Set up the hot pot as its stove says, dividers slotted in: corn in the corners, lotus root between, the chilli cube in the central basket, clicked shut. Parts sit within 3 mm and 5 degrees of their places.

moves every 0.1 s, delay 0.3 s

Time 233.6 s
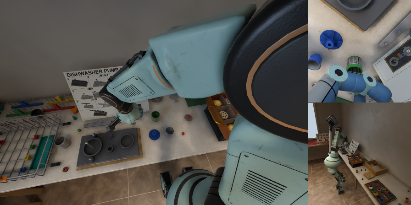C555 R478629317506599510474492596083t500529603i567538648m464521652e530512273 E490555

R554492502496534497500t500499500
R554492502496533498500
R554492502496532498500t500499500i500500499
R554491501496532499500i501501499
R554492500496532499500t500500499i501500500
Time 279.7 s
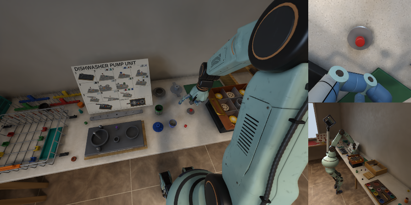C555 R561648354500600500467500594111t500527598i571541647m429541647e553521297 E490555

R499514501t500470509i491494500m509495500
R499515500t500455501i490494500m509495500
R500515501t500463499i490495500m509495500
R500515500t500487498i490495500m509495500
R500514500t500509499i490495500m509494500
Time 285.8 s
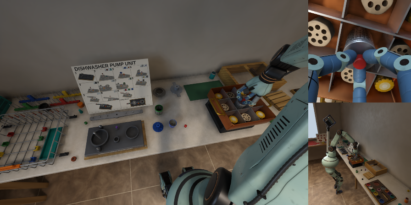C555 R619626345500600501508499600011t500487645i511507645m488507645e571518287 E490555

R500511500
R500513500i472483478m529483478
R500514500
R500512500
R500509500
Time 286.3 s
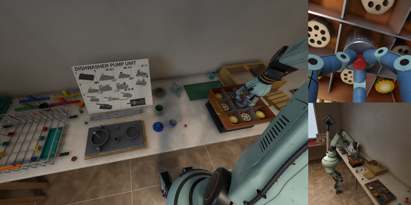C555 R619627346501600501508498600011t500488644i511507644m488507645e572518288 E490555

R500504500
R500499500
R500496500
R500495500
R500495500
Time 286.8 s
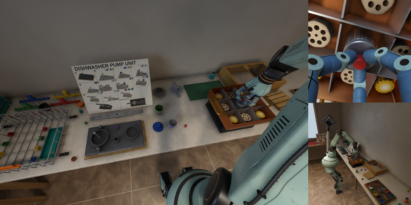C555 R619626345500600501508499600011t500487644i511507644m488507645e572518288 E490555

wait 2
R500500500
hold
R500501501
R500503502
R500504502
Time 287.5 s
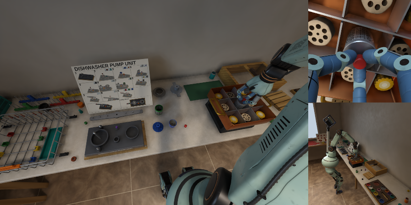C555 R619625345500600501508499600011t500487645i511507645m488507645e571518287 E490555

R500503501
R500502500
hold
hold
Rt500512494i485491491m516491491
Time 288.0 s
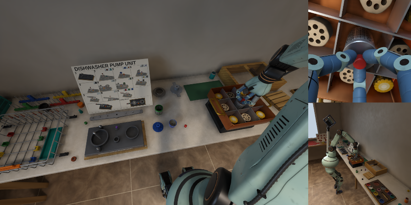C555 R619626346500600501508499600011t500487645i511507645m488507645e572518288 E490555

Rt500499500i499500500m501500500
Rt500498500i502501500m498501500
Rt500496500i503502500m497502500
hold
hold
hold
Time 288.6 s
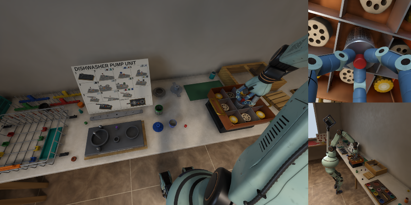C555 R619626346500600501508499600016t500485645i513508645m486508646e572518288 E490555

Rm498500500
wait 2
R500492500t500487501i511506501m489506501
R500482500t500478501i519511501m482511501
R500472500t500480501i518510501m483510501
R498465498t500488500
R494459492t500495500i506503500m495503500
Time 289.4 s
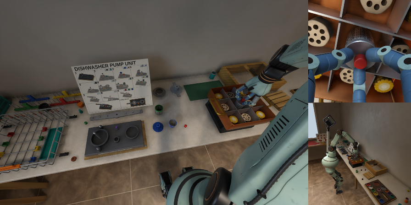C555 R619625346500600501508499600024t500480645i517510645m482510645e571518288 E490555

R490456485
R487459478
R485467476
R487476480
R491484487
